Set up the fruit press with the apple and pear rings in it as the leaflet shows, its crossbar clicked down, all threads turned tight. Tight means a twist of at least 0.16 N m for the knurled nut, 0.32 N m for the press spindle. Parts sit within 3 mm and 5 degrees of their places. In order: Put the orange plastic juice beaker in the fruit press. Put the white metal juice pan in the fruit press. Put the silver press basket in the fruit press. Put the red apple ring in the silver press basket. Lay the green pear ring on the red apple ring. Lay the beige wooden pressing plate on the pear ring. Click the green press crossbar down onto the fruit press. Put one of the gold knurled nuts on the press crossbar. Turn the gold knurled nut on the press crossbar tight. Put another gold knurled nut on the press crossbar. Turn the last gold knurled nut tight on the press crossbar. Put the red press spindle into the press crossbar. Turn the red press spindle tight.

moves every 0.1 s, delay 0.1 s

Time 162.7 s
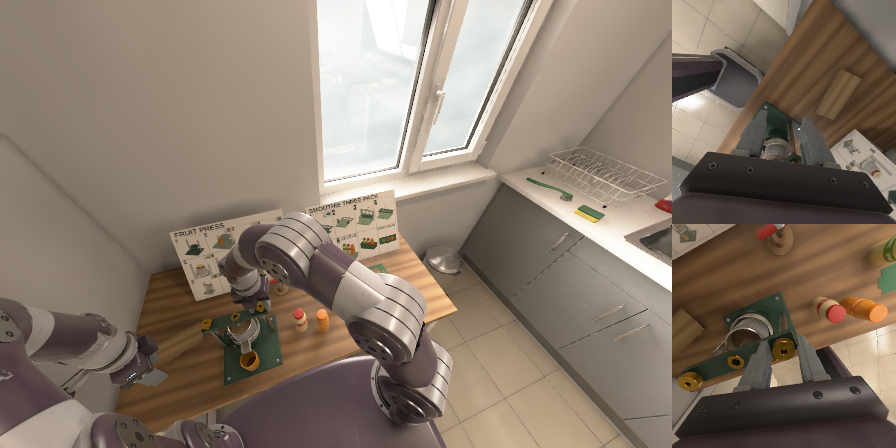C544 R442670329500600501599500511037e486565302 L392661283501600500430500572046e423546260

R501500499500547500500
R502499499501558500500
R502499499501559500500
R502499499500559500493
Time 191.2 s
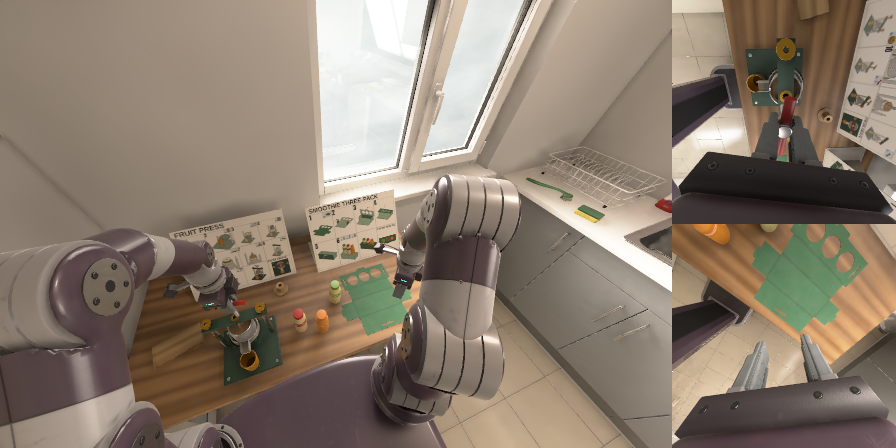C545 R552661339500600500540500592046e542546300 L427653320500600501488499599019e438546273

L488505498
L490506498
L496504498
L500503499
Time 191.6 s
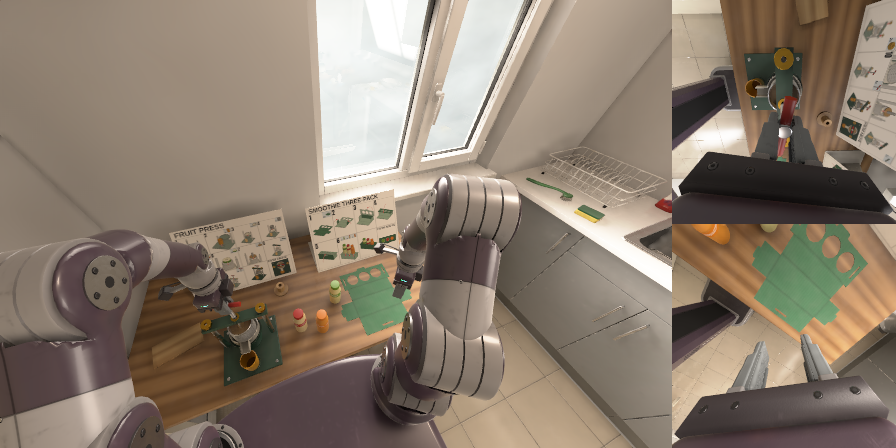C545 R552661339500600500540500592046e542546300 L423655320500600501488499599019e437547274

L501503499
L500503499
L500503499
hold
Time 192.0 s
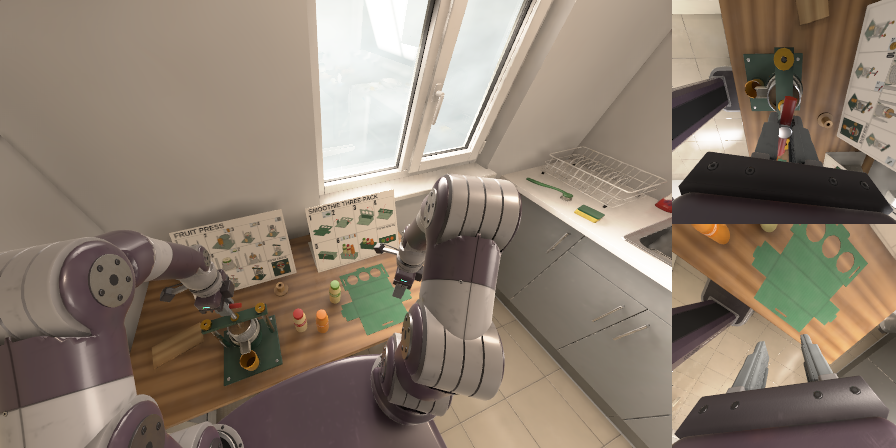C545 R552661339500600500540500592046e542546300 L423657320500600501488499599019e436547275

hold
hold
hold
L500499498500521500500
L500499498500542500500
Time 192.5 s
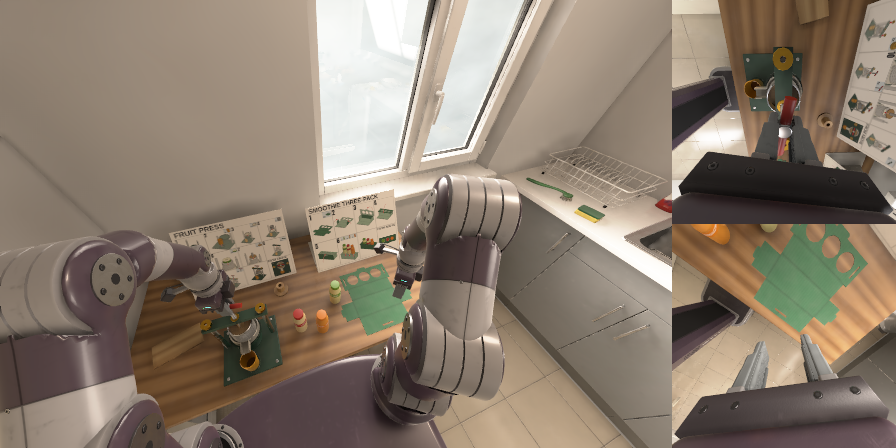C545 R552661339500600500540500592046e542546300 L423657320500600500488500599019e436548275

L500499498500552501500
L500499498500554501500
L500499498500554501500
L500499498500550500500
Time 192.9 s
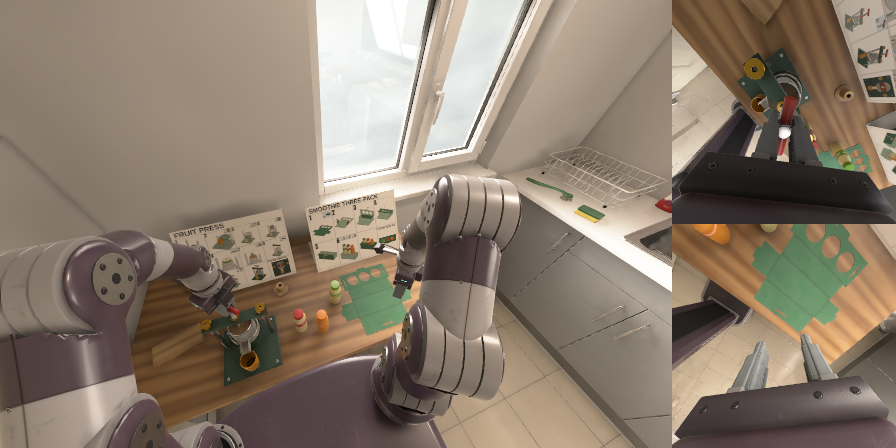C545 R552661339500600500540500592046e542546300 L423657320500600500552500586019e436548275

L500499498500532500500
L500499498500513500500
hold
hold
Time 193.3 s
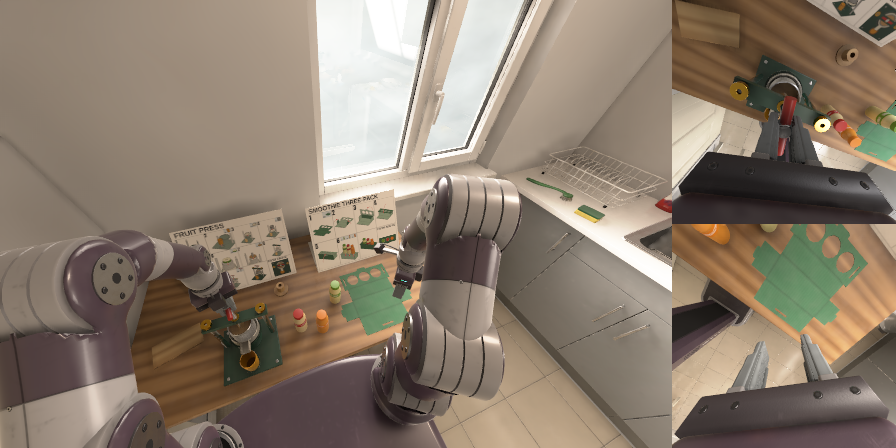C545 R552661339500600500540500592046e542546300 L423657320500600500585500552019e436548276

L500499498500500500511
hold
L500499499
hold
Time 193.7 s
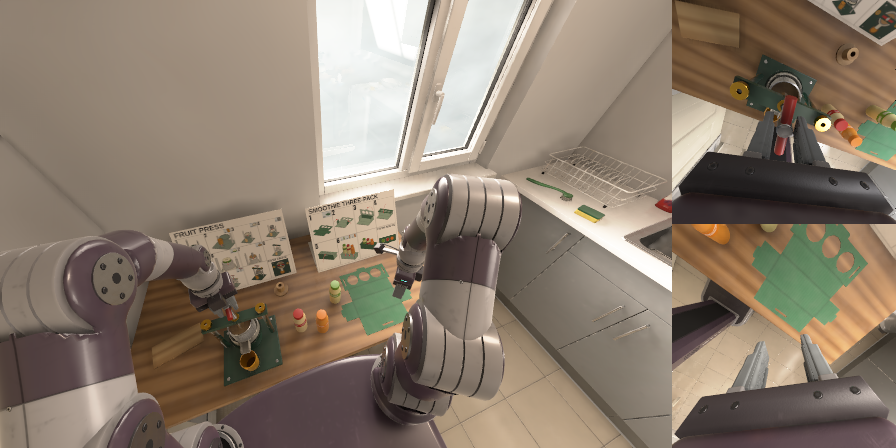C545 R552661339500600500540500592046e542546300 L423657320500600500585500552030e436548276

L500497500
L500488499
L499480498
L492481493
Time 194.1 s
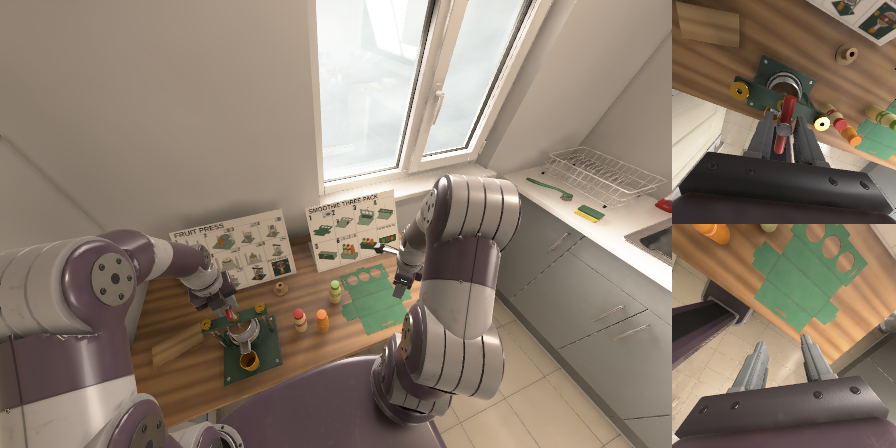C545 R552661339500600500540500592046e542546300 L423655320500600500585500552030e436547275

L485488490
L482495489
L483498490
L490499493
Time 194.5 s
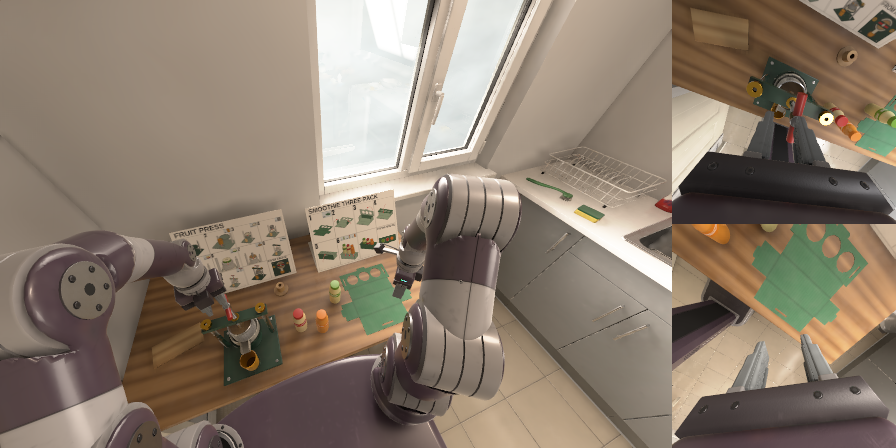C544 R552661339500600500540500592046e542546300 L418650317501600500585499552030e435545270

hold
hold
hold
hold
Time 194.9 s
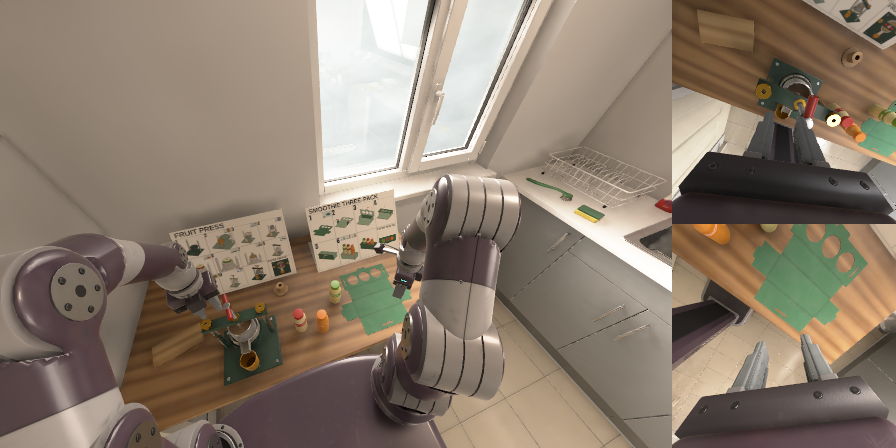C545 R552661339500600500540500592046e542546300 L416650316501600500585500552030e435544269

L499500499500501500470
hold
hold
hold
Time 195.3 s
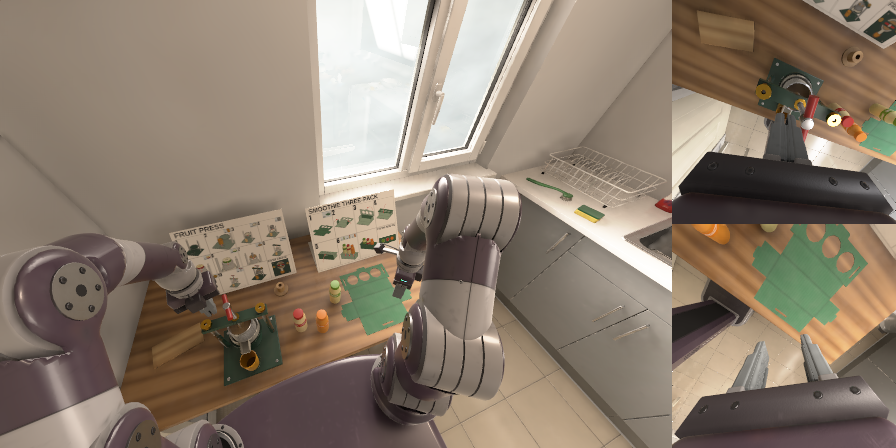C545 R552661339500600500540500592046e542546300 L416650316500600500586500551000e434544270

L500500499
L500507499
L500515499
L498516503
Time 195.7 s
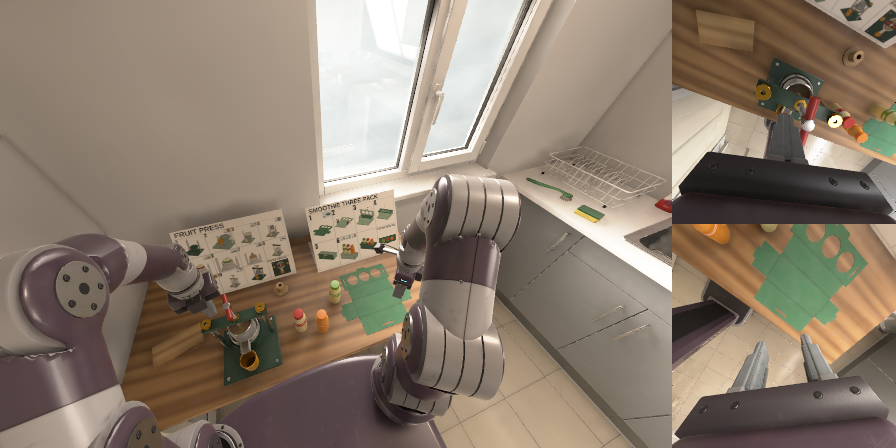C544 R552661339500600500540500592046e542546300 L416652316500600500586500552000e434545271

L497512508
L499506516
L503502523
L513500525
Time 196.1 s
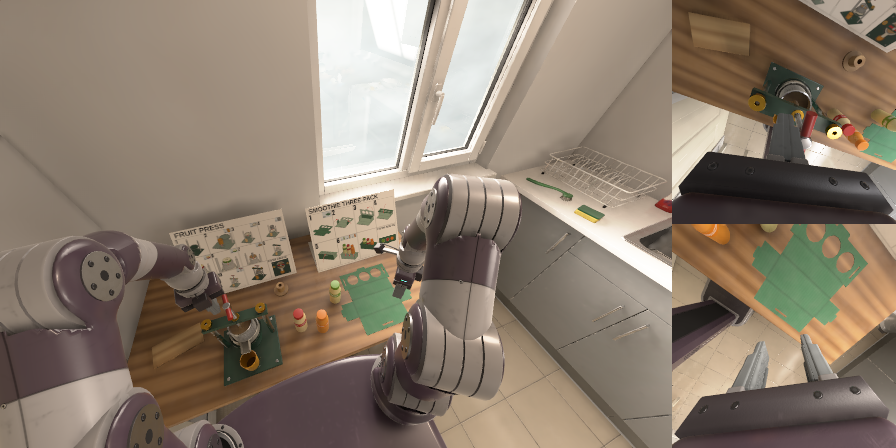C545 R552661339500600500540500592046e542546300 L415657321501600499586500552000e432548276

L523500521
L532500510
L535499497
L530499481
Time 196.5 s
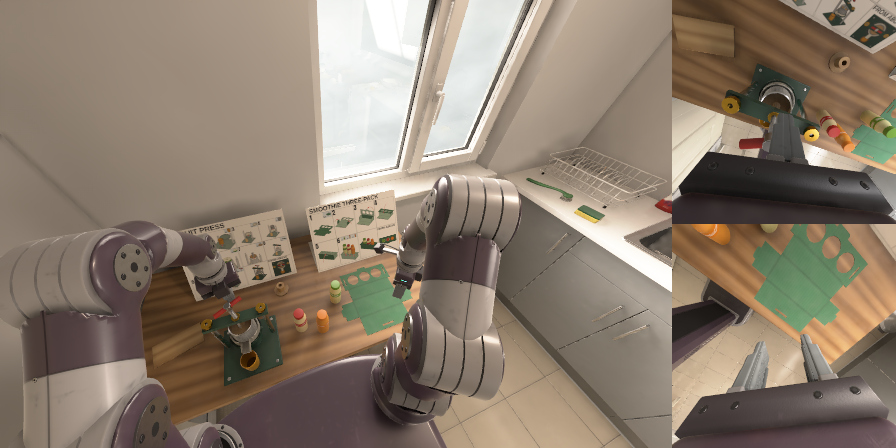C545 R552661339501600500540500592046e542546300 L425657327500600499586500551000e436550281

L520499470
L503500464
L488500466
L475500476
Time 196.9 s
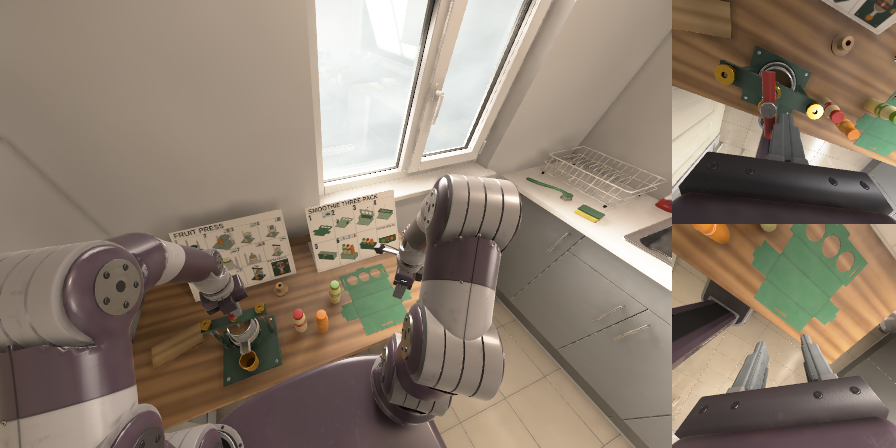C545 R552661339500600500540500592046e541546300 L430657316500600500586500551000e439547274

L467500488
L466500505
L471501519500499501500
L483501530
